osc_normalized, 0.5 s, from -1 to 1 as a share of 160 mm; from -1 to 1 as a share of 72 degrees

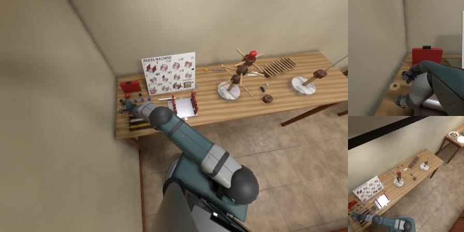R 221 764 911, -38 60 -71, 85 53 0, 45, tips 15 17 124, 24 77 126, 6 77 125. Base. Camera -5 201 1737, 38 19 -90, 45 -89 0

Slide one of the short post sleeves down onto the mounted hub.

[-0.069, 0.146, -0.116, 0.004, 0.001, 0.020, 0.04, 0.000, 0.000, 0.000, 0.000, 0.000, 0.000, 0.000, 0.000, 0.000, 0.000, 0.000, 0.000]
